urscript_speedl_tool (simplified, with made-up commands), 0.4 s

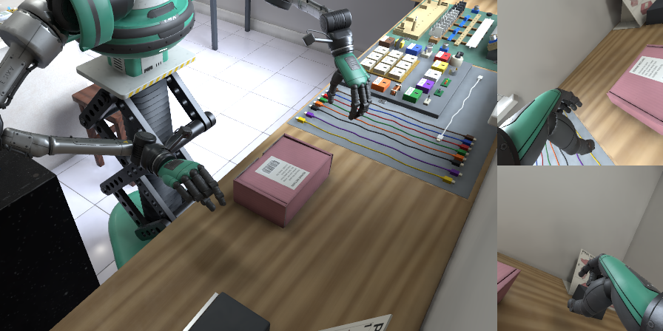R -58 647 603, 63 61 -48, 38 -78 -49, 32, tips 15 14 125, 15 79 126, 6 43 74, -10 40 66, -22 40 59. L 263 620 933, -7 100 -5, -56 0 83, 70, tips 15 -4 124, 21 -89 126, 4 -89 126, -12 -90 122, -28 -92 108. Base. Camera 1535, 1 67 75, 100 -2 0

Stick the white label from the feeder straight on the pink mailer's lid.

halt
